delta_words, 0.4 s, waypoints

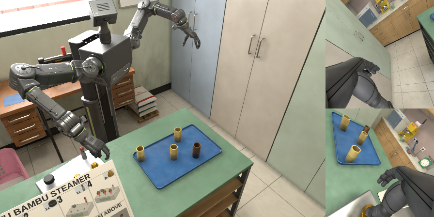R -288 786 679, 0 100 0, 96 0 -30, 55, tips 13 6 105, 20 73 105, 5 73 105, -9 34 54, -18 33 48. L 170 634 1459, 0 100 0, -89 0 45, 81, tips 13 10 103, 18 -89 104, 3 -90 105, -11 -90 102, -24 -88 86. Base. Camera 929, -1 62 79, 100 2 0

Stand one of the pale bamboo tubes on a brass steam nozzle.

R right 157 down 26 away 86 tipaway 0t500501499i500501500m500500500r500501501l501500502 L right 1 down 1 B500500500
